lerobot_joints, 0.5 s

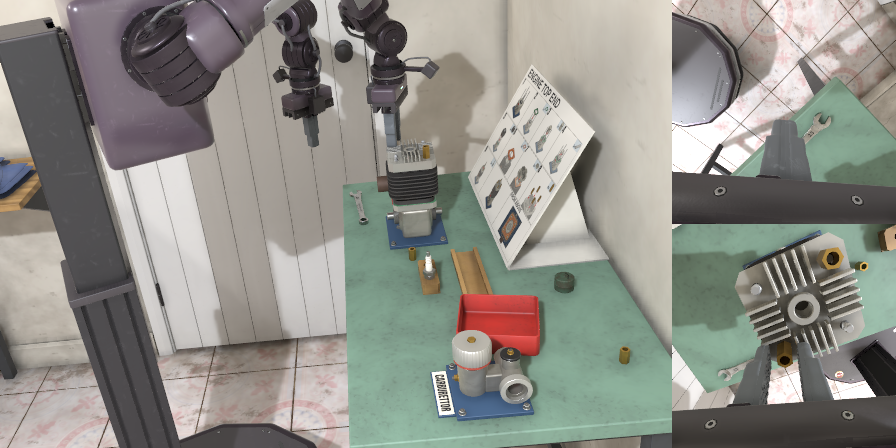R joints 115 -4 -133 80 -49 32 -142, 518 21 206, 0 0 -100, -66 -75 0, 23. L joints 107 53 -126 112 -65 1 -109, 426 252 151, 0 0 -100, 97 25 0, 0. Torso joints 812. Base. Camera -99 -1223 755, 31 83 -47, 91 -41 -11
{"right_j1.pos": 115.5, "right_j2.pos": -4.5, "right_j3.pos": -132.9, "right_j4.pos": 80.0, "right_j5.pos": -48.8, "right_j6.pos": 32.2, "right_j7.pos": -141.8, "right_grip.pos": 21, "left_j1.pos": 106.6, "left_j2.pos": 52.6, "left_j3.pos": -126.3, "left_j4.pos": 112.4, "left_j5.pos": -65.0, "left_j6.pos": 0.6, "left_j7.pos": -108.6, "left_grip.pos": 0, "t1.pos": 811.6, "forward.pos": 0.0, "left.pos": 0.0, "turn_left.pos": 0.0}

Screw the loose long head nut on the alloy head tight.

{"right_j1.pos": 115.1, "right_j2.pos": -4.0, "right_j3.pos": -132.1, "right_j4.pos": 80.2, "right_j5.pos": -49.7, "right_j6.pos": 31.3, "right_j7.pos": -138.7, "right_grip.pos": 0, "left_j1.pos": 106.6, "left_j2.pos": 52.6, "left_j3.pos": -126.3, "left_j4.pos": 112.3, "left_j5.pos": -65.0, "left_j6.pos": 0.6, "left_j7.pos": -108.6, "left_grip.pos": 0, "t1.pos": 811.6, "forward.pos": -0.1, "left.pos": 0.1, "turn_left.pos": 0.0}
